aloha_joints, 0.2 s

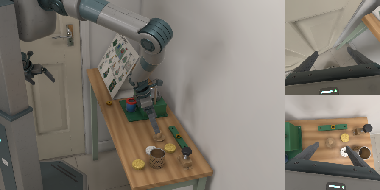R joints 28 87 -93 120 14 -51 -55, 274 -590 102, 22 -30 -93, -76 -65 3, 118. L joints -31 28 -23 114 -18 -48 -101, 317 284 -11, 58 6 -81, 47 -84 27, 128. Torso joints 930. Base. Camera -864 -1281 1059, 71 48 -52, 59 -81 5
[-0.548, 0.487, -0.397, 1.991, -0.319, -0.843, -1.760, 1.00, 0.487, 1.523, -1.630, 2.093, 0.246, -0.895, -0.963, 0.92, 0.930, 0.000, 0.000, 0.000]

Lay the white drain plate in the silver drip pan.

[-0.548, 0.487, -0.397, 1.991, -0.319, -0.843, -1.760, 1.00, 0.437, 1.481, -1.641, 2.092, 0.224, -1.048, -0.673, 0.92, 0.930, 0.000, 0.000, 0.000]
